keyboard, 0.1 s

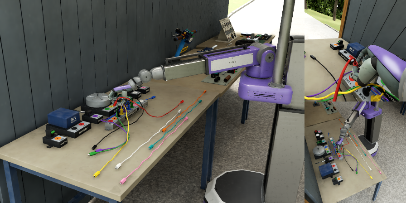R -194 670 1642, -27 89 -37, -96 -27 6, 0, tips 17 36 105, 19 59 104, 7 32 70, -8 29 64, -17 31 56. Base. Camera 805, 0 37 93, 100 -1 0

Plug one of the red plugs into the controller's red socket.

> a5 f1 w2 k4 e1 l4
